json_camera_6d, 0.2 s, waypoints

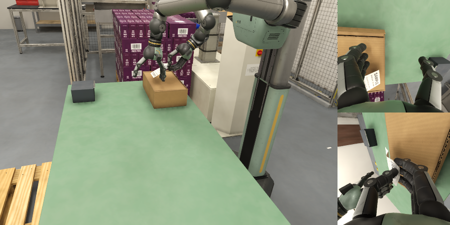R 2 -251 1318, -74 67 11, 61 59 52, 0, tips 0 1 140, 23 10 147, 0 13 148, -23 10 147. L -96 -181 1202, -20 88 42, -94 -5 -34, 120, tips 0 69 145, 23 -68 146, 0 -68 147, -23 -67 146. Base. Camera 587, 4 -88 -48
{"right": {"position": [0.002, -0.251, 1.318], "rotation": [-0.281, -0.454, 0.845, 0.614, 0.592, 0.522], "gripper": 0.000, "thumb": [0.000, 0.001, 0.140], "index": [0.023, 0.010, 0.147], "middle": [0.000, 0.013, 0.148], "ring": [-0.023, 0.010, 0.147]}, "left": {"position": [-0.096, -0.181, 1.202], "rotation": [0.280, 0.464, -0.840, -0.940, -0.047, -0.339], "gripper": 0.120, "thumb": [0.000, 0.069, 0.145], "index": [0.023, -0.068, 0.146], "middle": [0.000, -0.068, 0.147], "ring": [-0.023, -0.067, 0.146]}, "base": [0.000, 0.000, 0.000]}

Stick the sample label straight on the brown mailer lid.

{"right": {"position": [0.006, -0.242, 1.326], "rotation": [-0.279, -0.456, 0.845, 0.613, 0.593, 0.522], "gripper": 0.000, "thumb": [0.000, 0.006, 0.137], "index": [0.023, 0.009, 0.147], "middle": [0.000, 0.005, 0.145], "ring": [-0.023, 0.010, 0.147]}, "left": {"position": [-0.099, -0.182, 1.210], "rotation": [0.280, 0.464, -0.840, -0.939, -0.048, -0.339], "gripper": 0.120, "thumb": [0.000, 0.069, 0.145], "index": [0.023, -0.068, 0.146], "middle": [0.000, -0.068, 0.146], "ring": [-0.023, -0.068, 0.146]}, "base": [0.000, 0.000, 0.000]}
